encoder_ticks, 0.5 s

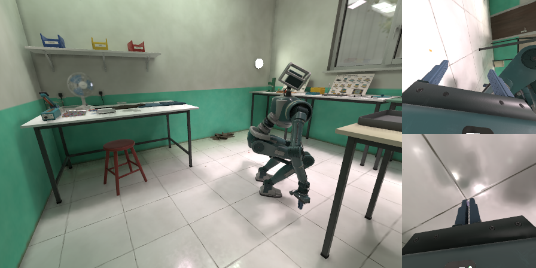R joints -20 42 -43 68 30 -27 7, 96 -376 75, 1 0 -100, -37 93 0, 5. L joints -4 52 -105 52 60 81 52, 99 354 218, 70 -62 -36, -8 -57 82, 92. Torso joints 14. Base. Camera -480 -1615 1039, -14 95 -29, 99 14 -2
1823,2523,1561,2819,2388,1744,2127,5,2003,2636,857,2639,2730,2971,2635,92,14,0,0,2048

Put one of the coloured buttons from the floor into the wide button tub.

1822,2523,1562,2819,2388,1744,2128,7,2211,2706,805,2758,2609,2479,2517,30,14,0,0,2048
